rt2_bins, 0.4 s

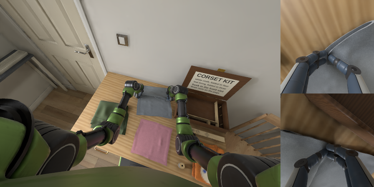R 608 -177 823, 0 -1 -100, -88 -47 0, 0, tips 0 -8 143, 12 6 145, -12 5 145. L 600 91 822, 0 0 -100, 77 -64 0, 3, tips 0 11 145, 12 -9 146, -12 -9 146. Base. Head 8 58. Camera 102 9 1669, 52 7 -85, 14 -99 0

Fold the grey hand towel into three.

0 127 128 137 128 128 128 216 128 114 130 128 142 130 128 142 130 128 129 137 128 128 128 171 128 149 127 128 111 128 128 111 128 128 128 128 128 128
